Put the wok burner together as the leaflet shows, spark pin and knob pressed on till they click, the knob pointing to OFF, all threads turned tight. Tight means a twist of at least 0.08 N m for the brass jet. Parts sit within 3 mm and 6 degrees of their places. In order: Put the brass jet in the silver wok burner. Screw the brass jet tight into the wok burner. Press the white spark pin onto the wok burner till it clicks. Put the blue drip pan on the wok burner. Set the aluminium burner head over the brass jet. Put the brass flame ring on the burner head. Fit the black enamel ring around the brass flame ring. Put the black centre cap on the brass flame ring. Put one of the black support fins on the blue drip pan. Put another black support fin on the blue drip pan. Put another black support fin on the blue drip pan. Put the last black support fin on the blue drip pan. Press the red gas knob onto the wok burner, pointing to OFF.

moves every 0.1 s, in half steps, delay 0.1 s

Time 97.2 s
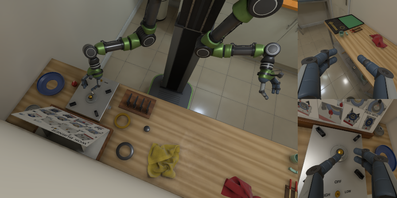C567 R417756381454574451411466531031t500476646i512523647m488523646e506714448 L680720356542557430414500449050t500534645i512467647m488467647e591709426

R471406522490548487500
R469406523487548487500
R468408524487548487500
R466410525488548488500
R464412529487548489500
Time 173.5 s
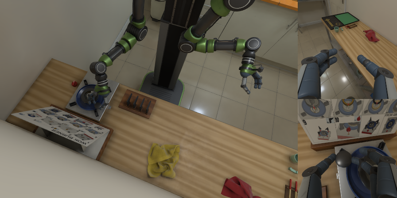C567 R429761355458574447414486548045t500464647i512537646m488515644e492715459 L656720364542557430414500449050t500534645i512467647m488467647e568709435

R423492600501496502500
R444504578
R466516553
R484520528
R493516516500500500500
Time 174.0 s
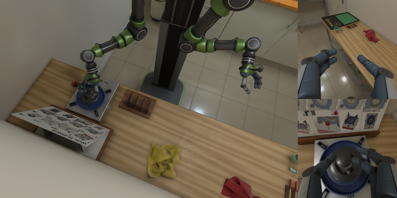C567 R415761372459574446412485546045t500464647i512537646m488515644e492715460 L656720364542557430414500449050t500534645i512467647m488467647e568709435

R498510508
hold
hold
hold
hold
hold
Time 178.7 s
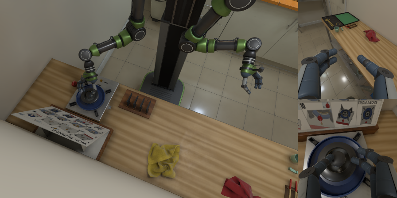C567 R410766377461573444412488546050t500457646i512532647m488516644e490715459 L657721364542558430414500449050t500534645i512467647m488467647e568709435

Rt500517499
Rt500518499
Rt500518499
Rt500519499
Rt500520499
Rt500520499
Rt500521499
R491504508t500504498i500492500m500501502
R491474508508500505500t500500498i500488500
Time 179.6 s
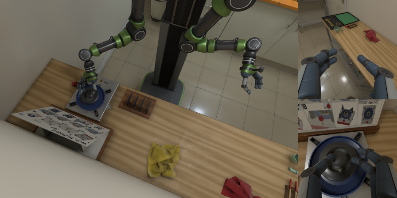C567 R411766377462573443412490546047t500460647i512532647m488516644e490715459 L657721364542558430414500449050t500534645i512467647m488467647e568709435

R500458504509490504500t500499498i500488500m500501502
R521454499513476499500t500500499i500499500m500502501
R544464495517458497500t500512498i500494498m500492498
R561478489522444494500t500528494i500484494m500481493
R577488484526436496500t500506500i500496500m500500501
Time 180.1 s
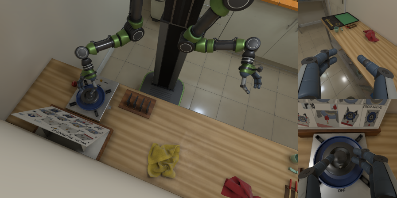C567 R413760377470578445406487533038t500463645i512521646m488515646e488715459 L656720364542557430414500449050t500534645i512467647m488467647e568709435

R589494481524432502500t500506501i500499501m500506502
R598498481522432513500t500506503i500504503
R608500482515434526500t500514497i500493498m500495498
R611500482510434536500t500501501i500501501m500502501
R607502484507436543500t500503501i500501501 L502500503
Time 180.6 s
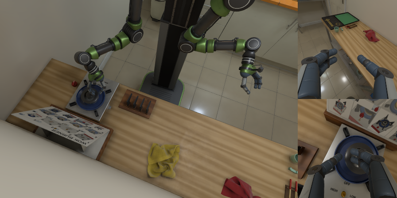C567 R432760373488584448403478487015t500482644i512514645m488513645e486714455 L656720364542557430414500449050t500534645i512467647m488467647e568709435

R598502485505436544500t500511497i500494498m500495498
R588504484507436543500t500502500i500502500m500503500
R582504486507434543500t500500501
R575504485509434541500t500495502i500505502
R573504489509434541500m500503501
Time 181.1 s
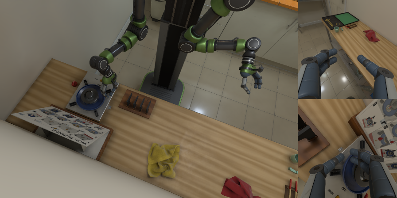C567 R450761369487583446429454447015t500483645i512515646m488515646e493715460 L656720364542557430414500449050t500534645i512467647m488467647e568709435

R570504488510434540500
R568504489512434539500
R567504488512434539500
R566504489514432538500
R566504489514432538500
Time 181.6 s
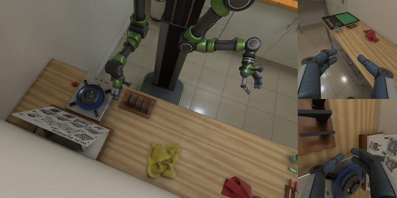C567 R464762367488584447474446420018t500482645i512517647m488517646e495715463 L656720364542557430414500449050t500534645i512467647m488467647e568709435

R566504489516434539500
R566504489516434539500
R567504488518434538500
R570506488520434537500
R574506488520434537500
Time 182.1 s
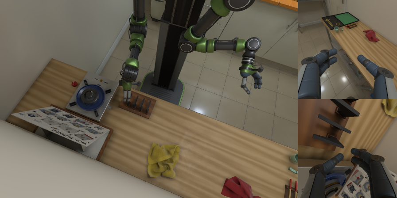C567 R477763364489587451526455415018t500482645i512517647m488517646e495715462 L656720364542557430414500449050t500534645i512467647m488467647e568709435

R576508487522434536500
R582508486522434536500
R588510484523434538500
R595512483523436538500
R601512481522438536500
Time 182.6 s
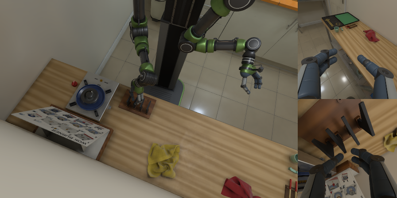C567 R492765361487590459570480432018t500482645i512517647m488517646e496715457 L656721364542557430414500449050t500534645i512467647m488467647e568709435

R597514483520444533500
R585516486513452525500
R562516491509464518500
R539512495503476510500
R522506498501486506500
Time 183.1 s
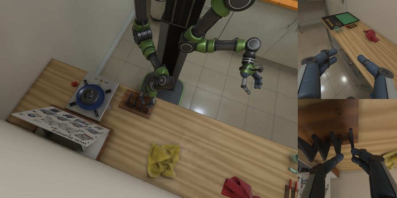C567 R509768358482592464591502459018t500482645i512517647m488517646e500714450 L656721364542558430414500449050t500534645i512467647m488467647e568709435

hold
hold
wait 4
R498500504
hold
hold
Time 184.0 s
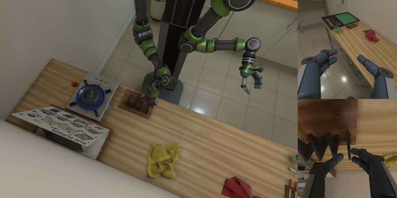C567 R511768358482591464593504463018t500482645i512517647m488517646e501714450 L656721364542557430414500449050t500534645i512467647m488467647e568709435

hold
hold
R500510493498500497500
R502522485494498494500
R501528483
R500526488
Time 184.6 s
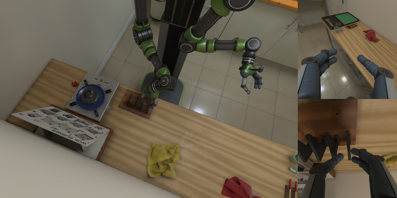C567 R511770357483591463593502463018t500482645i512517647m488517646e501714449 L656721364542557430414500449050t500534645i512467647m488467647e568709435

R499520494499500498500
R499512498499500498500
R500506500
hold
hold
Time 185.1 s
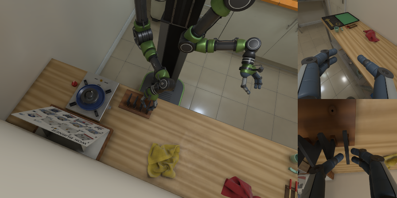C567 R511774355485591461593500463018t500482645i512517647m488517646e501714448 L656721364542558430414500449050t500534645i512467647m488467647e568709435

hold
R499500503t500505500i500495500m500495500
hold
Ri500495500
Rt500505500i500494500m500495500
Rt500505500i500495500m500495500
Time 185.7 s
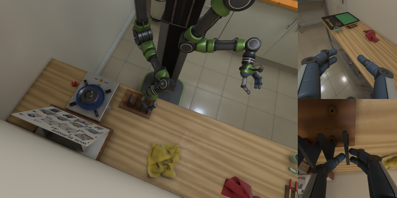C567 R511774355485591461593500463009t500487645i512512647m488513646e501714448 L656721364542558430414500449050t500534645i512467647m488467647e568709435

Rt500505500i500494500m500495500
Rt500503499i500497499m500498499
Rt500509495i500492496m500493496
Rt500515492i500488494m500489495
Rt500517491i500486493m500487494
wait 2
R499496503
R499492503
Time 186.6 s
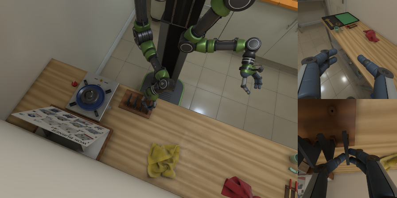C567 R511774355485591461593500463003t500490645i512509647m488510646e501714448 L656721364542558430414500449050t500534645i512467647m488467647e568709435

R499486503
R501482502
R499480503
R499478503
R499474503
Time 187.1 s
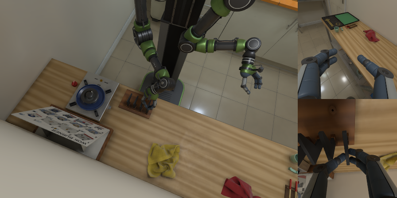C567 R511772355485591461593500463003t500490645i512509647m488510646e501714449 L656721364542558430414500449050t500534645i512467647m488467647e568709435

R499470503
R499470503
R501472502
R501476502
hold
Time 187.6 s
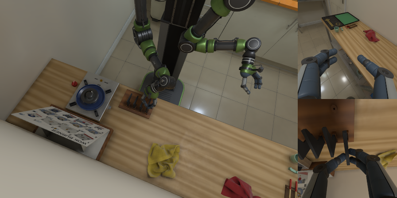C567 R511767355485591461593500463002t500490645i512509647m488510646e501714449 L656721364542557430414500449050t500534645i512467647m488467647e568709435

hold
hold
hold
R498478504496510498500
R494458506491518496500
R489442509478530490500
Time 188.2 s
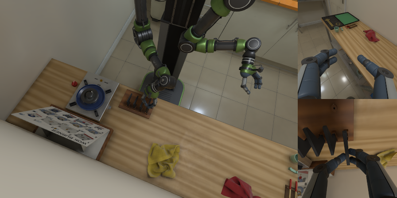C567 R511765355485591461593500463002t500490645i512509647m488510646e501714449 L656721364542558430414500449050t500534645i512467647m488467647e568709435

R483436515465536484500t500515493
R473436521454544478500
R463438524449552473500
R457444526450558467500
R453452526455562464500
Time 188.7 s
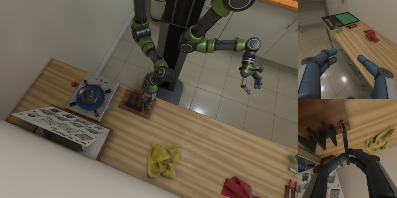C567 R507754356483582445580479443002t500490645i512509647m488510646e498715456 L656721364542557430414500449050t500534645i512467647m488467647e568709435

R453460523460566461500
R453466523464568459500
R455472522467568457500
R458476523471568456500
R460480522477570453500
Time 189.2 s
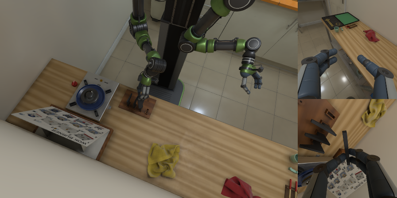C567 R498746360475570433540444427002t500490645i512509647m488510646e494715465 L656721364542557430414500449050t500534645i512467647m488467647e568709435

R461482521478570452500
R462484518483570452500
R462486518485570451500
R464488517489570451500
R464488517491570450500
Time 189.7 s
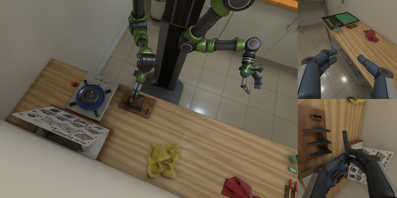C567 R490742364466570437484430430002t500490645i512509647m488510646e494715469 L656721364542557430414500449050t500534645i512467647m488467647e568709435

R464488517493570450500
R464490517496570451500
R463490515499572452500
R461492516501572451500
R459492518503572451500
